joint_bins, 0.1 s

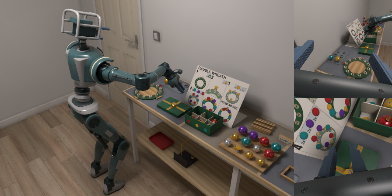R joints 104 78 -111 109 -127 77 89, 481 -489 987, 40 -45 -80, -77 -64 -3, 26. L joints 15 45 44 132 -62 80 -30, 323 264 1253, 51 -86 -7, -83 -46 -32, 110. Torso joints 408. Base. Camera -605 -1640 1915, 48 70 -53, 80 -59 -6

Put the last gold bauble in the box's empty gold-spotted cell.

124 121 130 132 125 124 128 60 128 128 128 128 128 128 128 255 128 128 128 128
